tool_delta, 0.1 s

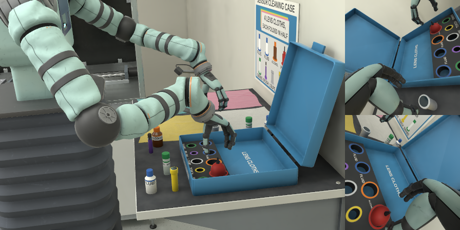R 93 486 1053, -1 100 -5, 86 4 51, 56, tips 12 4 105, 18 73 105, 3 73 105. L 110 467 1347, -1 100 0, -72 0 70, 48, tips 13 -9 104, 17 -70 105, 4 -70 105. Base. Camera 591, -2 34 94, 100 7 0

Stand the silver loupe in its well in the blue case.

R502488476500501500497t500502500i500498500m500499500 L500500516500500500501t500501500i500500500m500500500 B500500500
